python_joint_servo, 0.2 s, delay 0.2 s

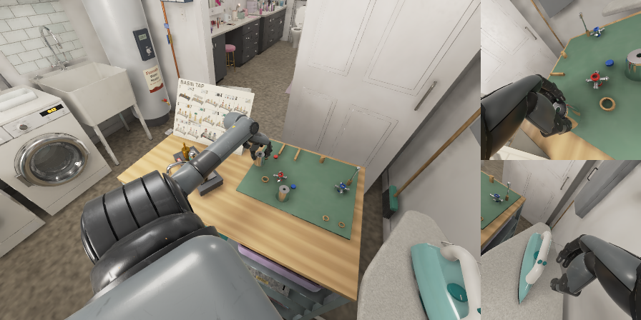R joints 12 46 -12 130 37 -87 30, 527 -238 1109, 0 0 -100, 98 18 0, 34, tips 17 21 123, 26 72 125, 6 72 125, -15 72 121. L joints 2 40 15 92 54 -68 -25, 532 508 958, 1 0 -100, -97 23 -1, 38, tips 17 -19 123, 26 -73 125, 6 -75 124, -13 -42 57. Torso joints 789. Base. Head 54 45. Camera 98 66 1546, 42 57 -71, 81 -59 0
right.servo_j([0.211, 0.805, -0.213, 2.274, 0.640, -1.510, 0.520])
right.gripper.move(0.034)
right.move_thumb(0.017, 0.021, 0.123)
right.move_index(0.026, 0.072, 0.125)
right.move_middle(0.006, 0.072, 0.125)
right.move_ring(-0.015, 0.072, 0.121)
left.servo_j([0.033, 0.695, 0.256, 1.599, 0.939, -1.179, -0.429])
left.gripper.move(0.038)
left.move_thumb(0.017, -0.019, 0.123)
left.move_index(0.026, -0.073, 0.125)
left.move_middle(0.006, -0.075, 0.124)
left.move_ring(-0.013, -0.042, 0.057)
torso.move(0.789)
base.move(0.000, 0.000, 0.000)
head.move(0.938, 0.787)

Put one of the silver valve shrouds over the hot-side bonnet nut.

right.servo_j([0.210, 0.805, -0.213, 2.275, 0.639, -1.510, 0.521])
right.gripper.move(0.035)
right.move_thumb(0.017, 0.021, 0.124)
right.move_index(0.026, 0.073, 0.125)
right.move_middle(0.006, 0.072, 0.124)
left.servo_j([-0.058, 0.725, 0.383, 1.656, 1.021, -1.244, -0.493])
left.gripper.move(0.023)
left.move_thumb(0.018, -0.034, 0.121)
left.move_index(0.025, -0.064, 0.123)
left.move_middle(0.006, -0.066, 0.122)
left.move_ring(-0.013, -0.041, 0.057)
head.move(0.940, 0.787)
